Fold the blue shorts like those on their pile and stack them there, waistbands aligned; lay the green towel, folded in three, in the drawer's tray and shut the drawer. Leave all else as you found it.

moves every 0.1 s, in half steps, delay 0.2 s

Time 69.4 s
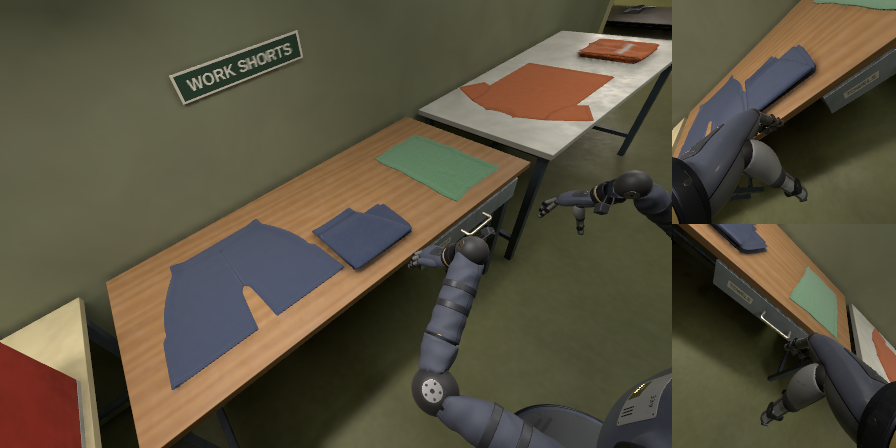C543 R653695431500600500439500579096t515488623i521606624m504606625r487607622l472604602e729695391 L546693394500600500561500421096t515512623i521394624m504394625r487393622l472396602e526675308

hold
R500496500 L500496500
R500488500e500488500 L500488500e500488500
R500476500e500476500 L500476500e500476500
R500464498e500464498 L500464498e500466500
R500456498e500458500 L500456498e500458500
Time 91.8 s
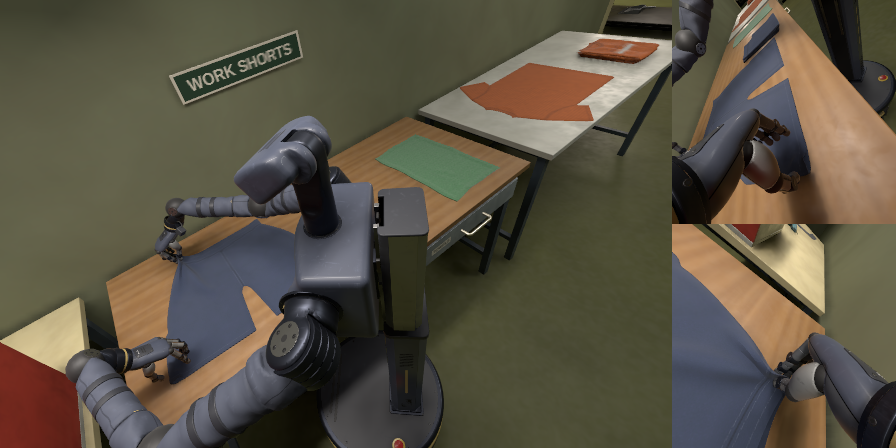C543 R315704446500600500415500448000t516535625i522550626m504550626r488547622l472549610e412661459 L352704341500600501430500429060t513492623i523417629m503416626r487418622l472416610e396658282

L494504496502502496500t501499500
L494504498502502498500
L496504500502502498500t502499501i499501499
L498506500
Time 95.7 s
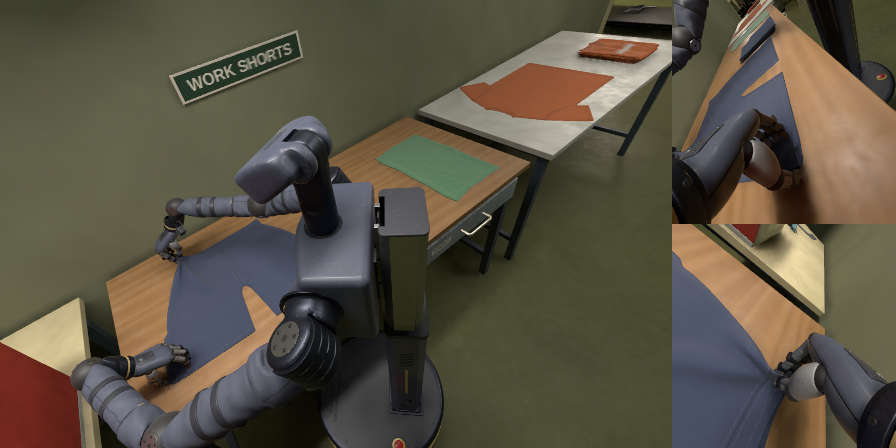C543 R315704446500600500415500448000t516535625i522550626m504550626r488547622l472549610e412661459 L350713342503600503428505431052t516490624i521423626m504423626r487423621l472423609e395661289

L502506506502500496500i500506500m500506500r500505500l500505500
Lt498494500i500506500m500506500r500505500l500505500
L502508504t498493500i500506500m500506500r500505500l500505500
L504508504502500498500i500506500m500506500r500505500l500505500
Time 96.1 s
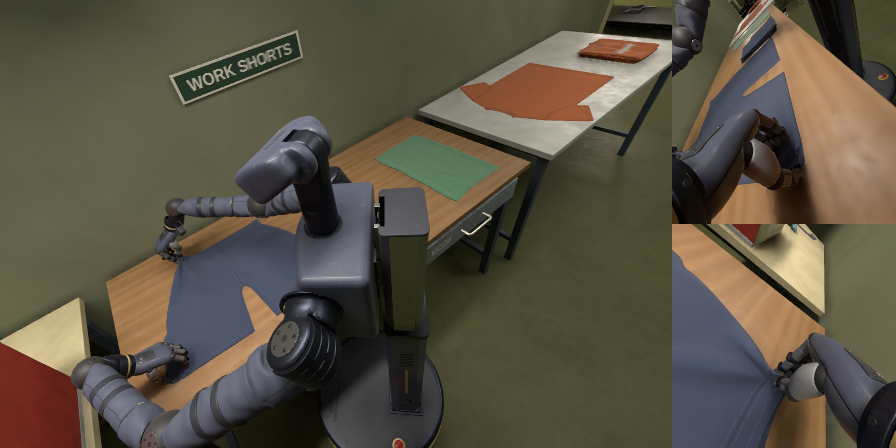C543 R315704446500600500415500448000t516535625i522550626m504550626r488547622l472549610e412661459 L350713343504600504428505431043t517488625i521430626m504430626r487429621l472431609e395661290

Lt499492500i500507500m500506500r500505500l500505500
L504508502504500496500i500507500m500506500r500505500l500505500
L504508502t499491499i500507499m500507499r500505500l501505500
L504508502t499491499i500507499m500507499r500505500l501505500
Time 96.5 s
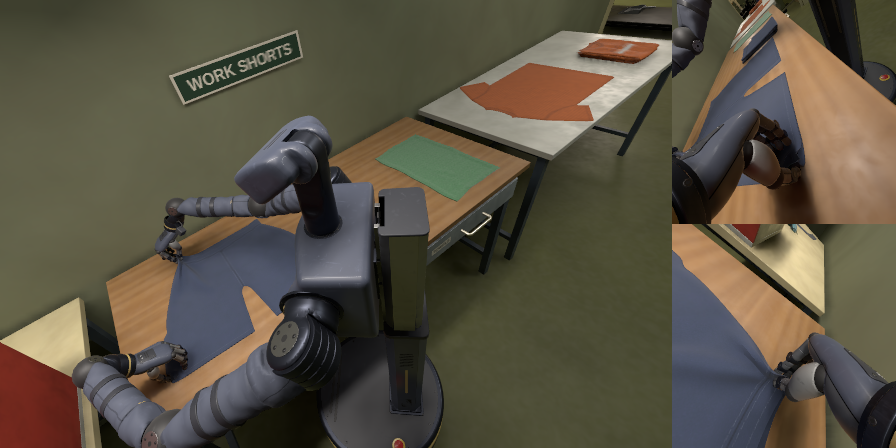C543 R315704446500600500415500448000t516535625i522550626m504550626r488547622l472549610e412661459 L350713343504600504428506431033t516486625i521438626m504437626r487436622l472437609e395661290

L504508502t500491500i500506500m500506500r500505500l500505500
L504506502t500492500i500505500m500505500r500505500l500505500
L506508502502500496500t500491500i500506499m500506500r500505500l500505500
Lt500490500i500506499m500506500r500505500l500505500
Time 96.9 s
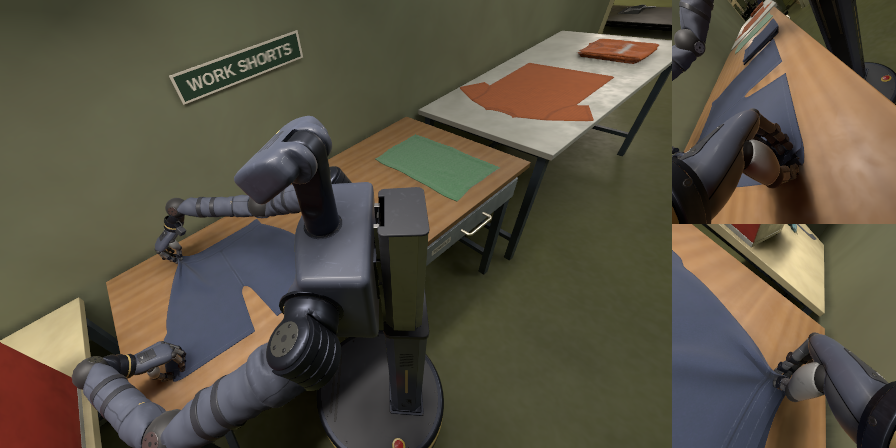C543 R315704446500600500415500448000t516535625i522550626m504550626r488547622l472549610e412661459 L350712344505600505428507431020t515481625i521446626m504445626r487442622l472444609e395661290

L504508502t501489499m500505499r500505500l500504500
Lt501489499m500503499r500505500
Lt501489499r500505500
L502508502r500503500
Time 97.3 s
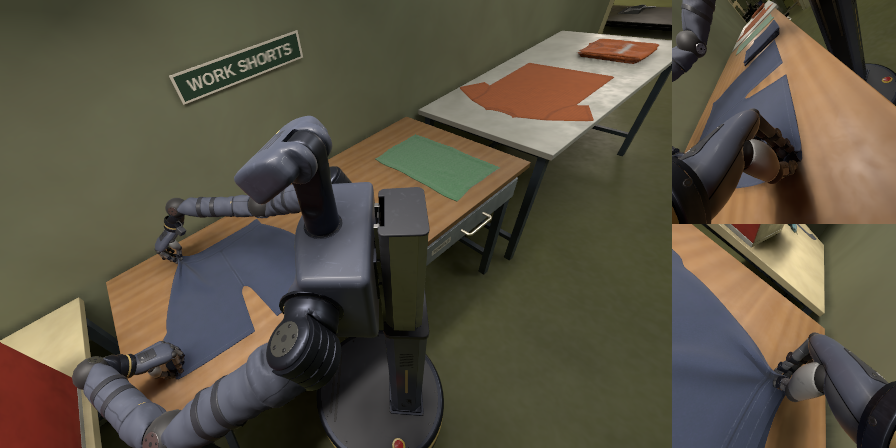C543 R315704446500600500415500448000t516535625i522550626m504550626r488547622l472549610e412661459 L351712344506600506428508431007t514474625i521453625m504452626r487449622l472450609e395661289

Lt500490499
Lt500493499
Lt502477492i499509496m501505497
Lt505462483i498517492m501510495
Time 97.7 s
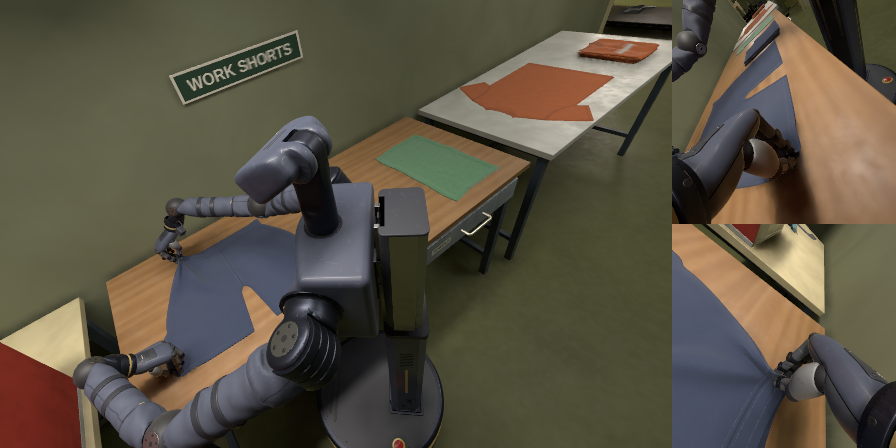C543 R315704446500600500415500448000t516535625i522550626m504550626r488547622l472549610e412661459 L351712344506600506428508431002t515470626i521453624m504452625r487453622l472451609e395661290

Lt507452473i496522487m501513492
Lt506453474
hold
hold
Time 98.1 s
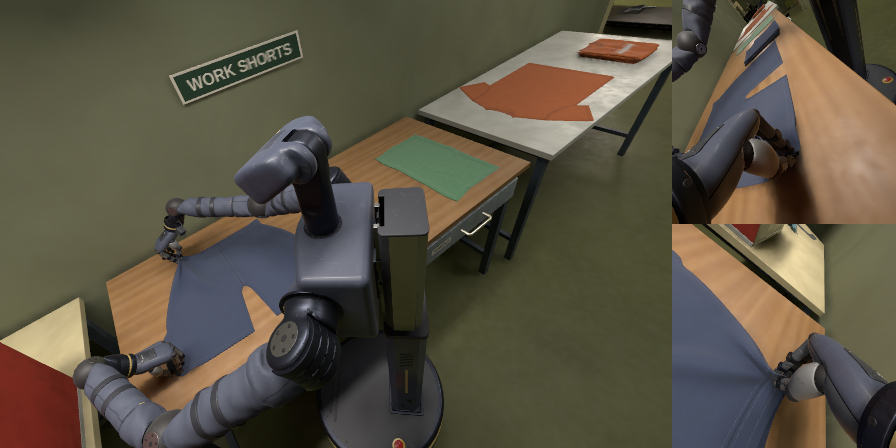C543 R315704446500600500415500448000t516535625i522550626m504550626r488547622l472549610e412661459 L351713344506600506428508431000t515467625i521453625m505453625r487453622l472451609e395661290

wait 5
R500494500500500502500 L504492496
R500488500498500504500 L508476492
R502484500496500504500 L510462493
R504480500496500506500 L512454493
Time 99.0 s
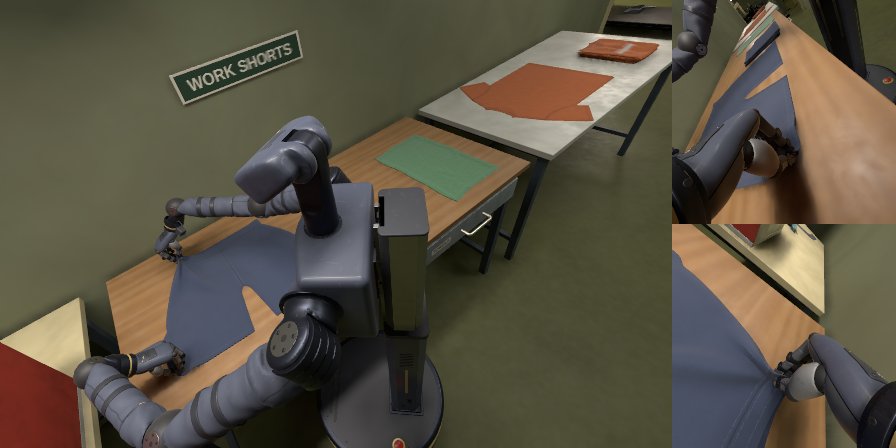C543 R315703446499600500415500448000t516535625i522550626m504550626r488547622l472549610e413661459 L351712344506600506428509431000t515466625i522452625m505452625r487453622l472451609e395661289

R506480500496500504500 L516448495500502500500
R506480502498500504500 L516446497
R508478506498500502500 L516446501
R510476509498500502500 L518446503498500502500
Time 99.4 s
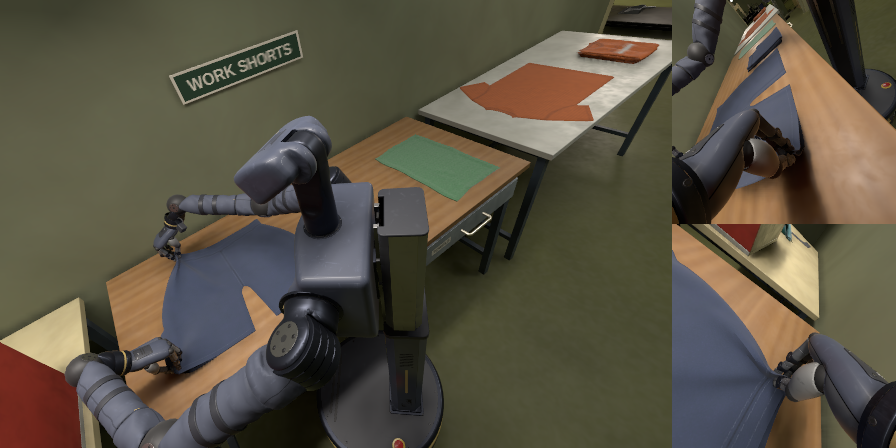C543 R315700446496600497415495448000t516535625i522550626m504550626r488547622l472549610e414662461 L354703343506600506428509431000t515466625i522452625m505452625r487453622l472451609e396659284

R511474509498500502500 L520442507
R513476511498500502500 L519442513e497478490
R515478511498500502500 L523444517
R515478511498500502500 L527446520500502500500
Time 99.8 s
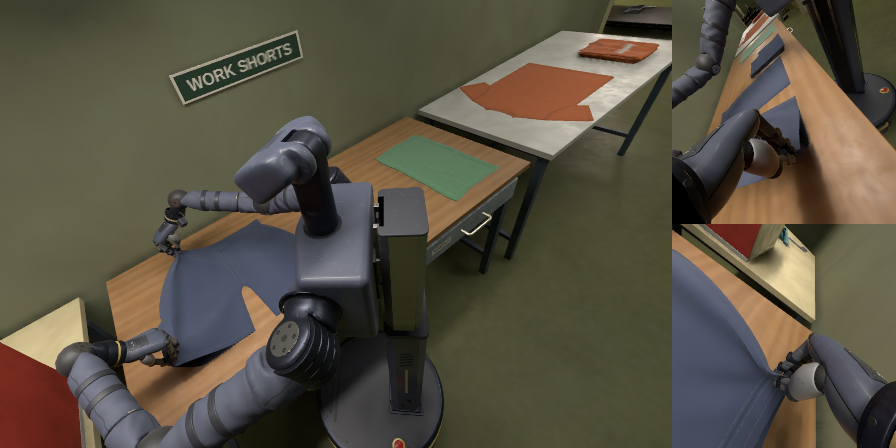C543 R317695447495600496415493448000t516535625i522550626m504550626r488547622l472549610e416663464 L358691343505600505427507432000t515466625i522452625m505452625r487453622l472451609e396656281

R515478511498502502500 L529448520
R513478511 L531450522
R513482511498500502500 L531454522498500500500
R513484511 L531458522
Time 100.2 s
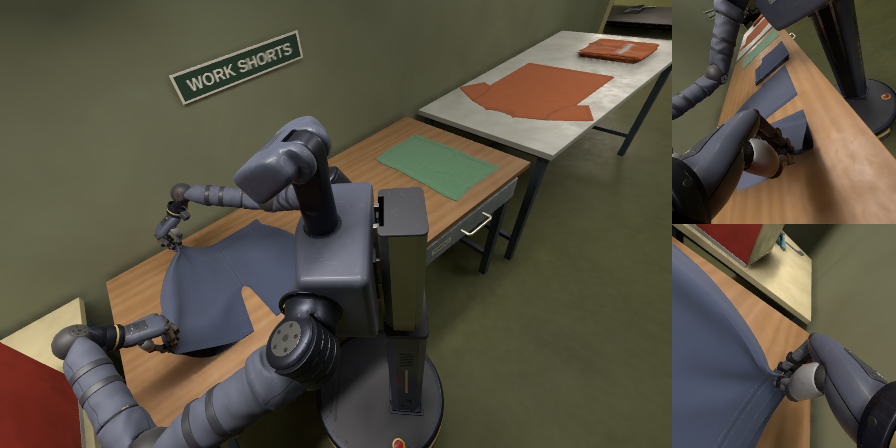C543 R320690449493600495415491448000t516535625i522550626m504550626r488547622l472549610e419663468 L363680347505600505427507432000t515465625i522452625m505452625r487453622l472451609e395653280

R515486509498500502500 L529464522
R513486511 L529468522500500502500
R511488509500500502500 L527472520
R510488507500500502500 L523476517
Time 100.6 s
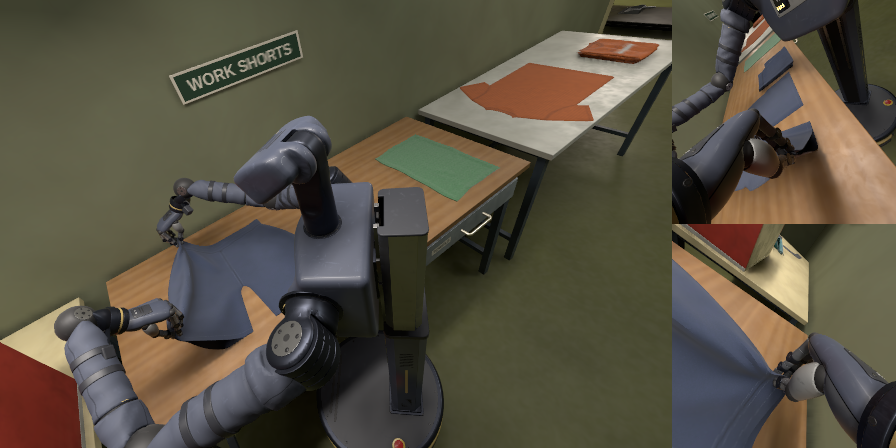C543 R323686451492599493415489449000t516536625i522550626m504550626r488547622l472549610e422664471 L369671352504600504427506432000t515465625i522452625m505452625r487453622l472451609e394650281

R506494504 L513486511
hold
R500500500
hold
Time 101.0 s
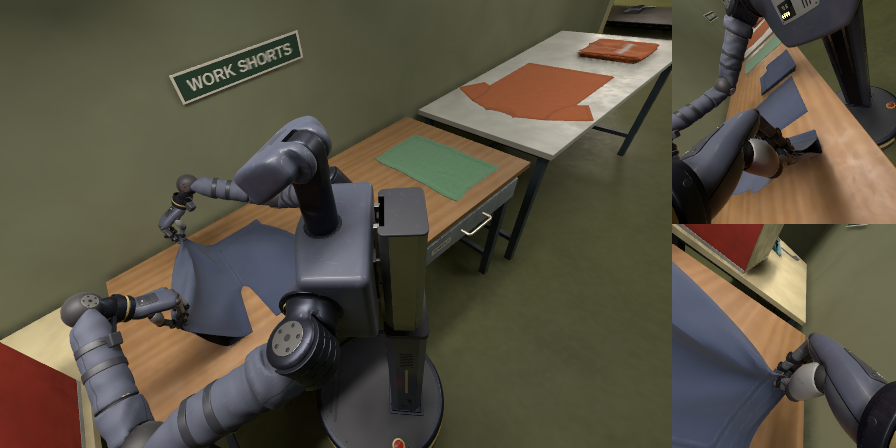C543 R325684453490599493415488449000t516536625i522550626m504551626r488547622l472549610e423664473 L374666356503600504427505432000t515465625i522452625m505452625r487453622l472451609e394649282

hold
hold
hold
hold
R506494504 L510490507
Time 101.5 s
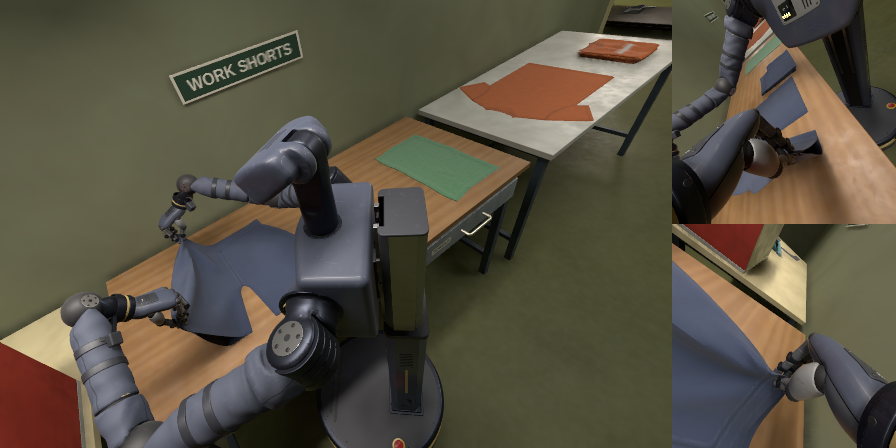C543 R325684453491599493415488449000t516536625i522550626m504551626r488547622l472549610e423664473 L374666356504600504427505432000t515465625i522452625m505452625r487453622l472451609e394649282

R513488509498500502500 L521480515e496490504
R519484513 L531472522e494484506
R523484515498500502500 L535472524498502502500
R523482517498502504500 L536472526
R523484517 L538472530
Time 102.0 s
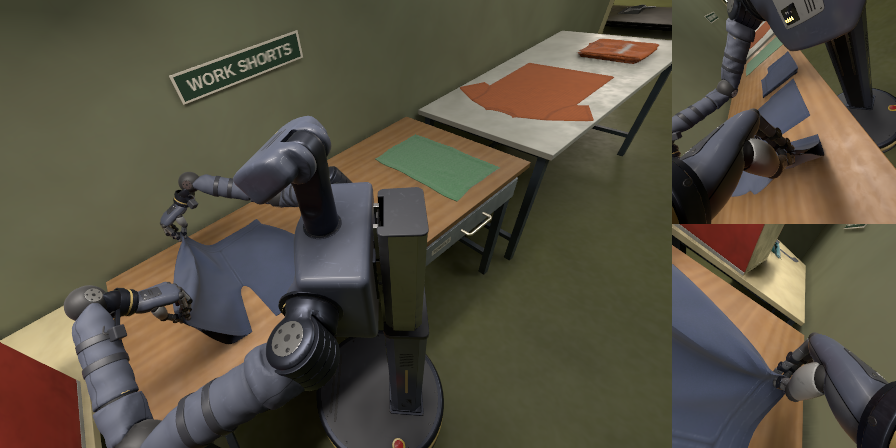C543 R327683454490599492415487449000t516536625i522550626m504551626r488547622l472549610e425664475 L378663358504600504427505432000t515465625i522452625m505452625r487453622l472451609e393647282

R525486520498500502500 L540472532
R527484522496500502500 L544474535
R529486524496500504500 L548478535500500500500
R531488522 L550482537
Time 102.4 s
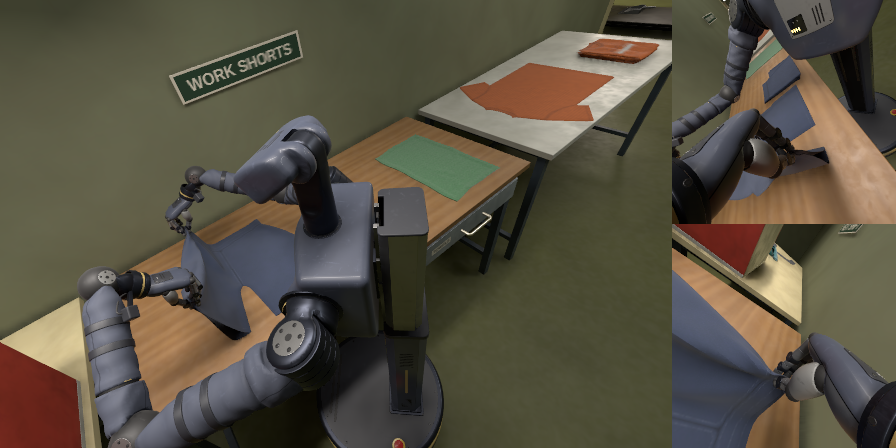C543 R332679458488599491415485450000t516536625i522550626m504551626r488547622l472549610e430665479 L386657365503600503426504433000t515465625i522452625m505452625r487453622l472451609e391645286

R533490524498502502500 L552484539498502502500
R533492524498502502500 L554484541
R532494526498500504500 L556488541
R532492526498500504500 L556490541
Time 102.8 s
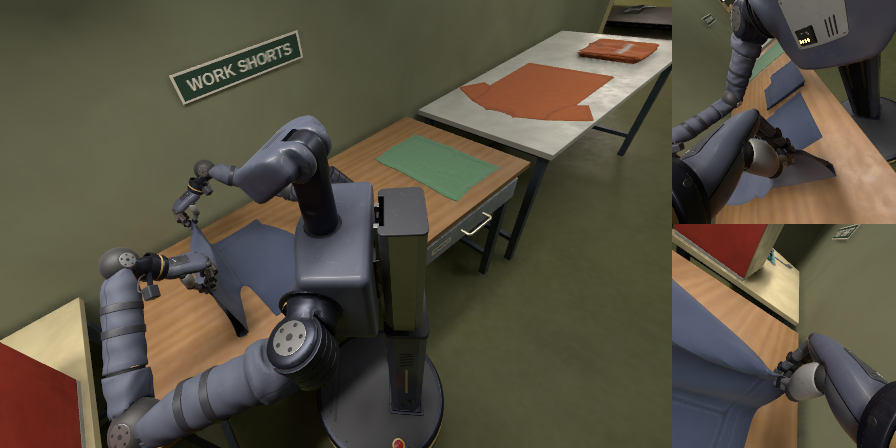C543 R339676463485598489415482451000t516536625i522550626m504551626r488547622l472549610e436666484 L396653372502600502426503433000t515465625i522452625m505452625r487453622l472451609e389644291

R533494524498500502500 L556494541e492490534
R533498522496500502500 L554496541500500502500e492488538
R531500524 L552500539e492488536
R531502524498500502500e537500520 L550502537e494494538
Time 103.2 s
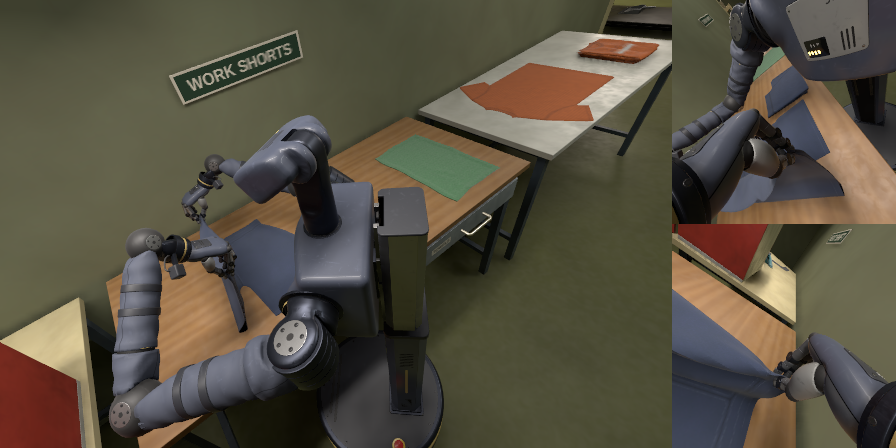C543 R345675468483598487415479451000t516536625i522550626m504551626r488547622l472549610e444667488 L408651381502600501425502434000t515465625i522452625m505452625r487453622l472451609e387642299

R529502522498500504500 L548504535500500500500
R527504520 L546506535
R525506520498502502500 L542510531
R523506517498502502500 L536510528500500500500
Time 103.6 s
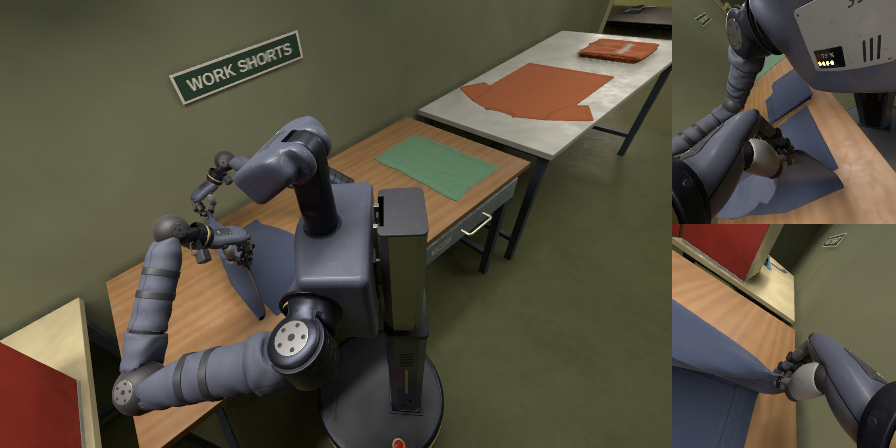C543 R352676473481597485416476452000t516536624i522550626m504551626r488547622l472549610e452667492 L418651389501600501425501434000t515465625i522452625m505452625r487453622l472451609e386640307

R521506515498500502500 L534510526
R517504513 L529508522500502502500
R510502509 L517504511
R504500502 L506500504500500500500
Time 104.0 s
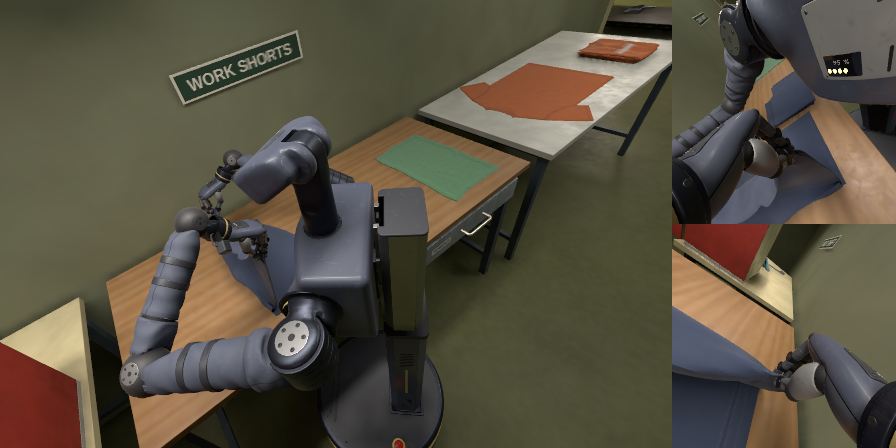C543 R356677476480597484415475453000t516536624i522550626m504551626r488547622l472549610e458668494 L426653395501600501425501434000t515465625i522452625m505452625r487453622l472451609e385640314

hold
L500500498
hold
hold
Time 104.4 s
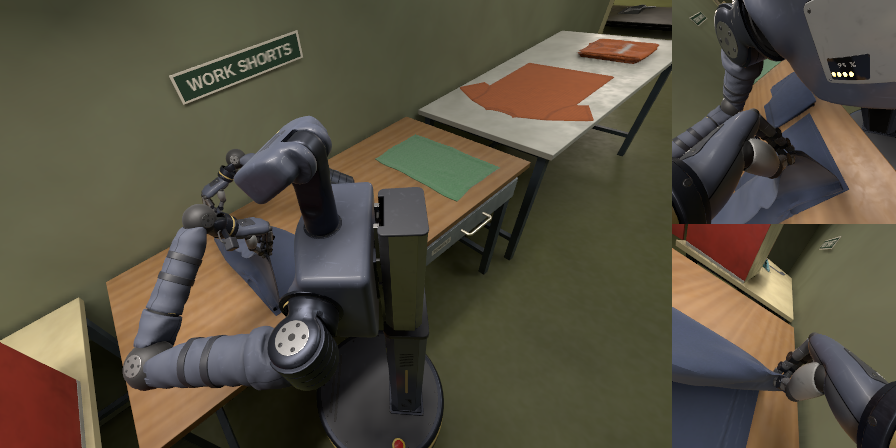C543 R358677477479597484416474453000t516536624i522551626m504551626r488547622l472549610e459668494 L429654398500600500425500434000t515465625i522452625m505452625r487453622l472451609e385640317

hold
hold
hold
hold
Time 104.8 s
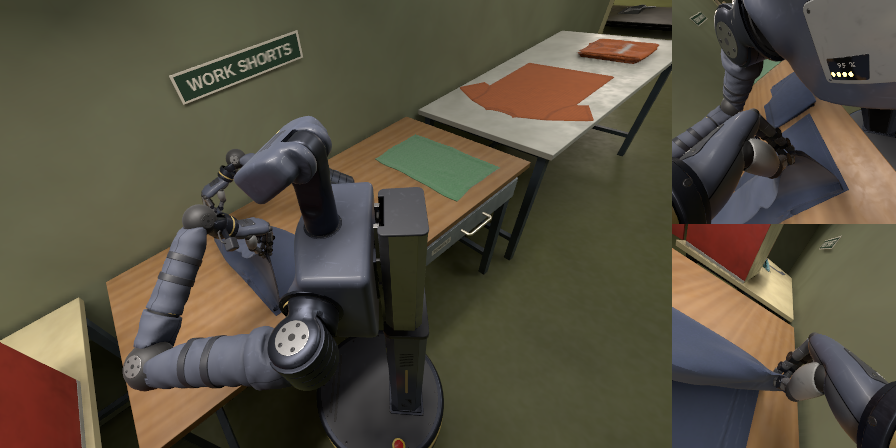C543 R358677478479597484416474453000t516536624i522551626m504551626r488547622l472549610e459668494 L429654397500600500425500434000t515465625i522452625m505452625r487453622l472451609e386640317

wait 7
R496500500 L498500500 B499500499
R492500500 L494500500 B497500498
R488498497 L490498499 B495500496
R486498495 L488498497 B494500494
R480498495500498502500 L484498497500498500500 B492500492
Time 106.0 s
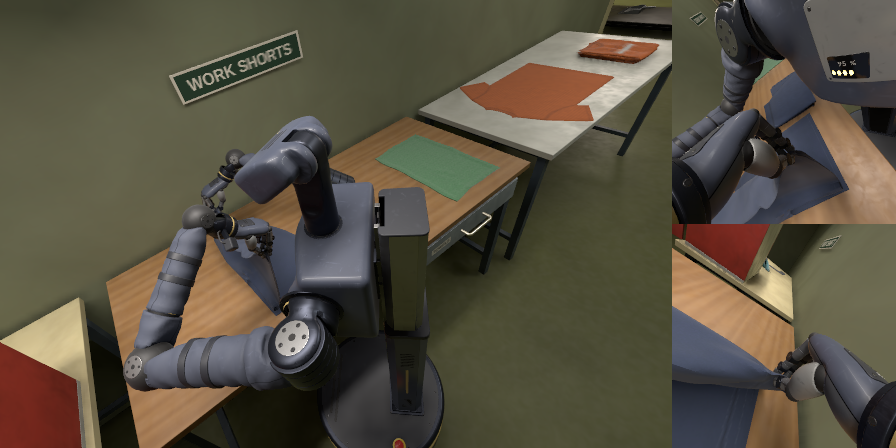C543 R358677478479597484416474453000t516536624i522551626m504551626r488547622l472549610e459668494 L429654398500600500425500434000t515465625i522452625m505452625r487453622l472451609e386640317

R474500494 L478500499 B490500491
R468500492500498500500 L476500499500496500500 B489500491
R465500488500498500500 L474500494 B488500490
R459498486500496500500 L468500494500496502500 B486500489
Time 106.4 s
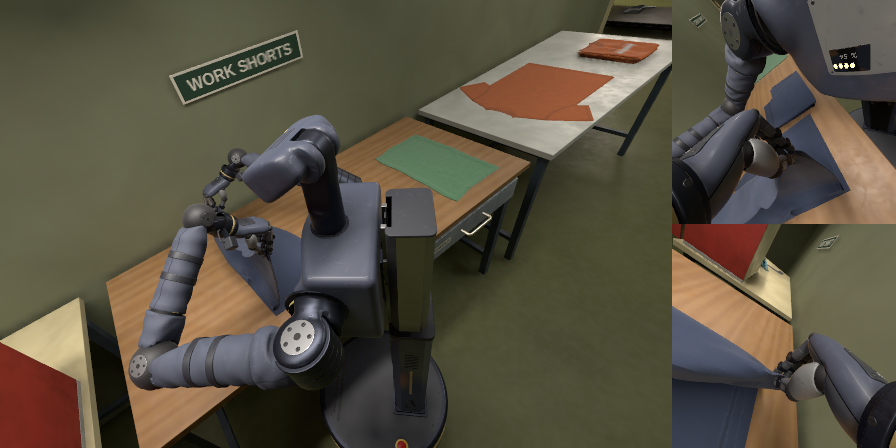C543 R359677479479596484415474454000t516536624i522551626m504551626r488547622l472549610e461668493 L429654398500600500424501435000t515465625i522452625m505452625r487453622l472451609e388640317

R455498485500496500500 L466500494500496500500 B485500487
R455498485500496502500 L468498494500496500500 B484500487
R453498483500496502500 L466498494500496500500 B484500486
R449500481502496500500 L462500494500496502500 B483500486
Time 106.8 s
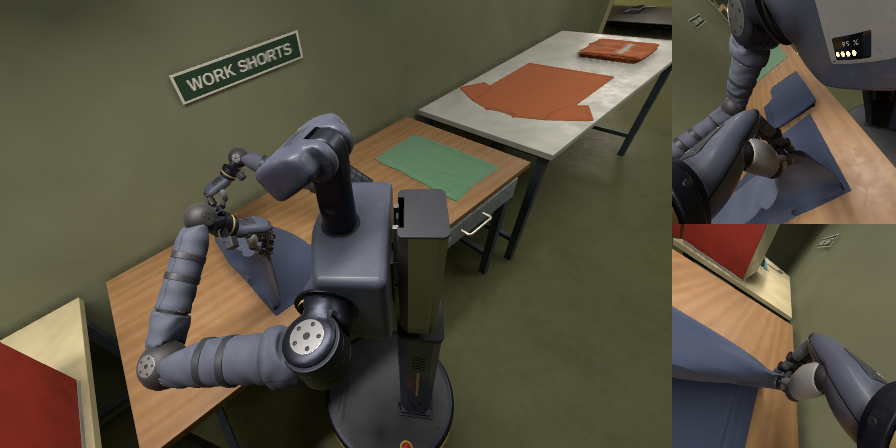C543 R360677480479596484415474455000t516536624i522551626m504551626r488547622l472549610e461667489 L429654399500600501424501436000t515465625i522452625m505452625r487453622l472451609e392641317

R447498481502496500500 L462500492500494500500 B483500486
R447498479500494500500 L462500492500494500500 B483500487
R449498477500494502500 L463498490500494500500 B484500487
R449500479500496502500 L464500492500494500500 B485500487
